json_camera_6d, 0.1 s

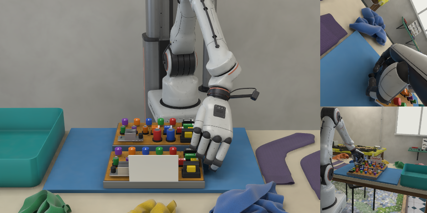R 142 172 1358, -25 90 36, -2 37 -93, 8, tips 25 45 155, 25 88 156, 9 62 105, -14 57 94, -30 56 85. Base. Camera 684, -1 -93 -37
{"arm": {"position": [0.142, 0.172, 1.358], "rotation": [0.969, 0.236, 0.075, -0.019, 0.372, -0.928], "gripper": 0.008, "thumb": [0.025, 0.045, 0.155], "index": [0.025, 0.088, 0.156], "middle": [0.009, 0.062, 0.105], "ring": [-0.014, 0.057, 0.094], "little": [-0.030, 0.056, 0.085]}, "base": [0.000, 0.000, 0.000]}

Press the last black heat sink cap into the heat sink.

{"arm": {"position": [0.141, 0.174, 1.359], "rotation": [0.969, 0.236, 0.075, -0.019, 0.370, -0.929], "gripper": 0.008, "thumb": [0.025, 0.046, 0.155], "index": [0.025, 0.088, 0.157], "middle": [0.009, 0.062, 0.105], "ring": [-0.014, 0.057, 0.094], "little": [-0.030, 0.056, 0.084]}, "base": [0.000, 0.000, 0.000]}
